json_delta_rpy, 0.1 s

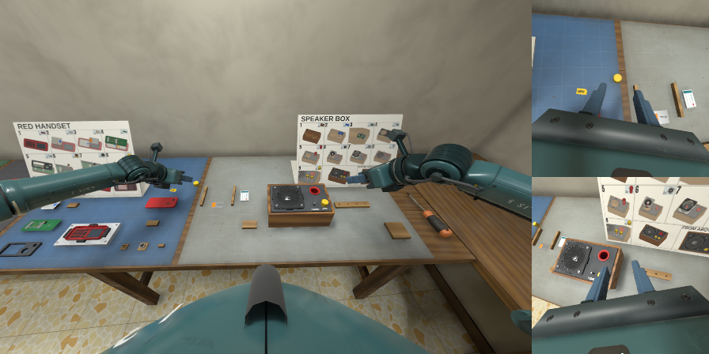R 499 -272 201, 61 31 -73, 44 -90 -2, 40. L 605 318 98, 63 -17 -75, -24 -97 2, 48. Base. Head 0 43. Camera 112 0 565, 73 0 -68, 0 -100 0

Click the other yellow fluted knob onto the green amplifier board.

{"right": {"position": {"x": 2.7, "y": -7.9, "z": 2.8}, "rotation": {"roll": 0.2, "pitch": -0.6, "yaw": -3.6}}, "left": {"position": {"x": 7.3, "y": 1.1, "z": -11.3}, "rotation": {"roll": 0.2, "pitch": 0.3, "yaw": -0.1}, "grip": 0.31}}
